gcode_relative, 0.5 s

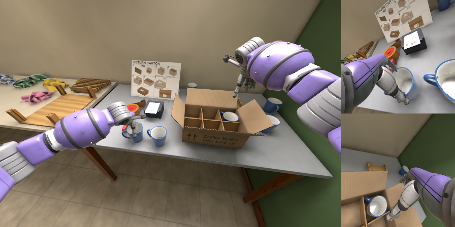R 710 -278 1044, -4 -3 -100, 67 -74 0, 67, tips 15 -9 124, 15 103 125, 6 44 74, -10 40 66. L 548 262 871, 0 -1 -100, -92 -40 1, 55, tips 15 3 126, 16 -92 126, 6 -43 65, -10 -41 57. Base. Head 7 41. Camera 163 11 1340, 75 10 -66, 13 -99 0

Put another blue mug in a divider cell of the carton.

T1 G91 G1 X0.0 Y0.0 Z0.0 A0.0 B0.0 C0.0 S67.6
T2 G91 G1 X-0.5 Y0.1 Z50.2 A0.0 B0.0 C0.0 S41.3
T2 M100 (middle) 0.0 -1.8 -1.0
T2 M100 (ring) -0.1 -1.7 -1.4
